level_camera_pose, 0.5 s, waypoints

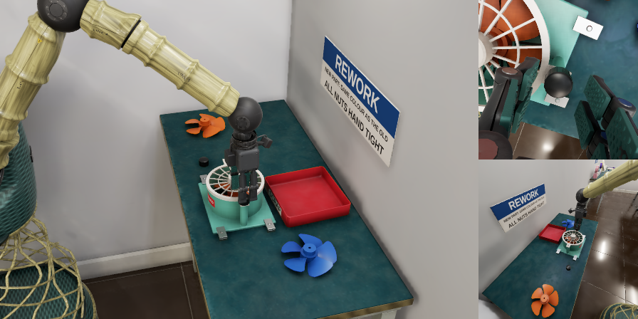R 12 892 1120, 0 100 0, 32 0 -95, 50. Camera 1025, 0 58 82, 100 0 0
R503723530500600500532500405050

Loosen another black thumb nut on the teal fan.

R503729530500600500532500405041
